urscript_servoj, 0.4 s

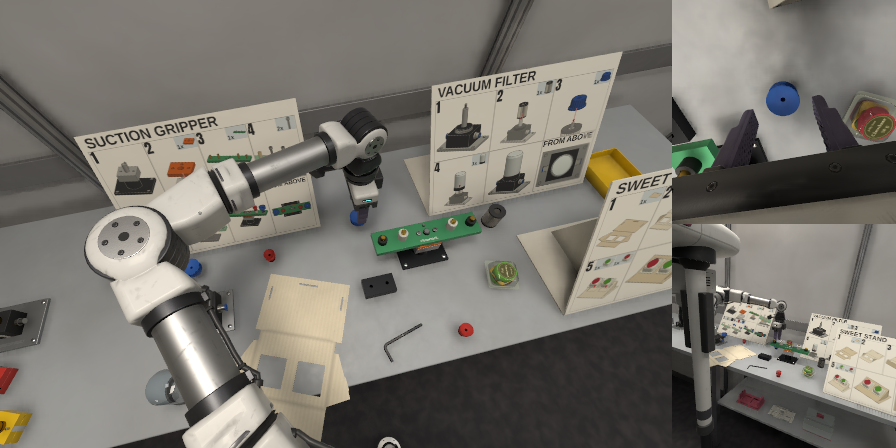R joints -32 99 93 103 82 85 20, 714 -165 70, -1 1 -100, 100 0 -1, 58. Torso joints 605. Base. Camera 354 -57 655, 49 -7 -87, -21 -98 -4
servoj([-0.5599, 1.7323, 1.6284, 1.7955, 1.4228, 1.4875, 0.3492])
rq_move(121)
set_torso([0.605])
set_base([0.000, 0.000, 0.0000])

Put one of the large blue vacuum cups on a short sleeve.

servoj([-0.5543, 1.6930, 1.6794, 1.8041, 1.4732, 1.4451, 0.3365])
